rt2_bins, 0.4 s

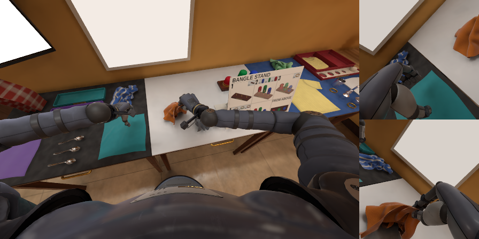R 530 -36 914, 45 23 -86, 76 41 51, 0, tips 16 39 126, 22 52 126, 6 53 127, -12 47 122, -27 49 109. L 469 235 903, 0 0 -100, -100 6 0, 62, tips 15 -8 124, 21 -86 125, 4 -86 125, -12 -86 122, -27 -86 110. Base. Head -3 58. Camera 119 -4 1428, 53 -3 -85, -5 -100 0

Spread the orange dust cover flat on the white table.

0 136 110 149 123 139 146 255 128 128 128 128 128 128 128 128 128 128 128 128 128 128 128 128 128 128 128 128 128 90 128 128 128 128 128 128 128 128 128 128 128 128 128 128 128 128 128 128 128 128
